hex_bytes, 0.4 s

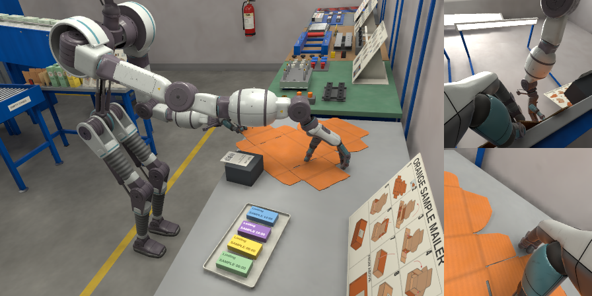R 332 741 1082, -6 100 2, 94 6 -33, 118, tips 21 -11 153, 30 127 154, 6 127 154. L 19 747 1423, 59 36 -73, -22 93 29, 0, tips 21 -47 152, 29 -65 153, 7 -66 154. Base. Camera 1565, -5 51 86, 99 10 0

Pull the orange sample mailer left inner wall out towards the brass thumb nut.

7C57B67E584380B7FD03380080080080080080080080080061E5E07036EE8EE896FFF800800800800800800800800800800800800
